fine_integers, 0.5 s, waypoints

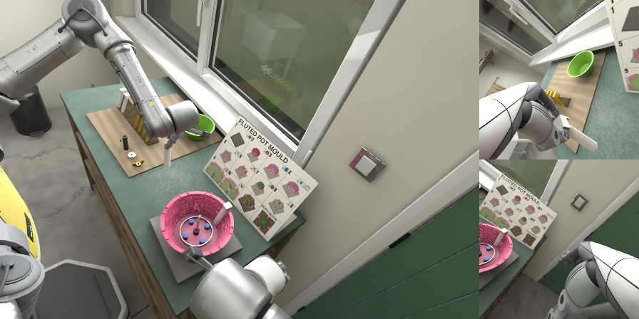R 449 -463 333, 0 0 -100, 100 0 0, 104, tips 9 -10 133, 25 112 135, 6 113 135, -11 113 131. L 558 85 233, -23 13 -96, -49 -87 -1, 9, tips 16 -33 134, 16 -70 135, 7 -48 67, -11 -46 61. Base. Camera 237 -513 867, 55 46 -70, 77 -60 22
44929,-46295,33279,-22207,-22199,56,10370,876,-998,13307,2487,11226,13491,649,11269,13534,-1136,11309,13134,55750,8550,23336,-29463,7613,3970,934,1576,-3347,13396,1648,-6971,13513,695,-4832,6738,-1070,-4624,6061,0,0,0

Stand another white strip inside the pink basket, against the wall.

44911,-46308,33279,-22206,-22211,47,10370,877,-993,13308,2491,11221,13493,655,11266,13535,-1140,11305,13136,54537,-4740,24490,-30683,3249,4126,0,1949,-6898,11729,2320,-3378,11812,693,-4834,6733,-1068,-4578,6053,-3,2,0
